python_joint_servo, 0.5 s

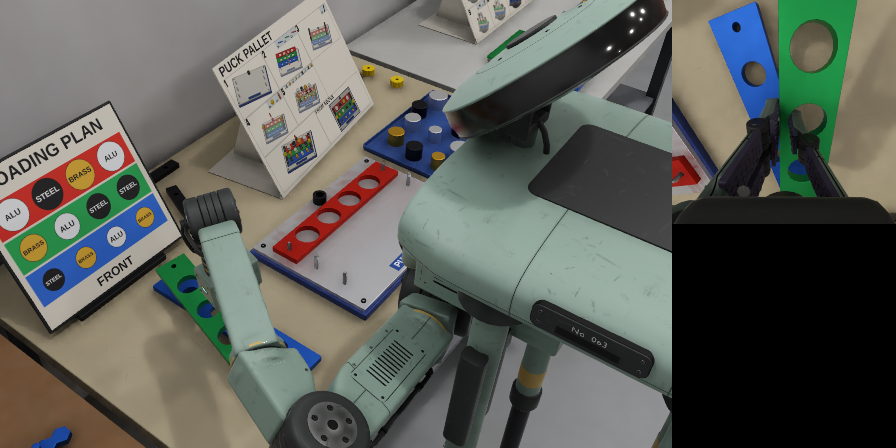R joints -102 99 71 132 64 95 -18, 497 158 67, -2 -11 -99, 28 95 -11, 10. Torso joints 617. Base. Camera -94 712 985, 44 -61 -66, -80 -60 1
arm.servo_j([-1.774, 1.737, 1.247, 2.309, 1.124, 1.651, -0.313])
arm.gripper.move(0.010)
torso.move(0.617)
base.move(0.000, 0.000, 0.000)

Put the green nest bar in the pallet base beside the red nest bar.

arm.servo_j([-1.592, 1.822, 1.085, 2.353, 0.973, 1.688, -0.246])
arm.gripper.move(0.000)
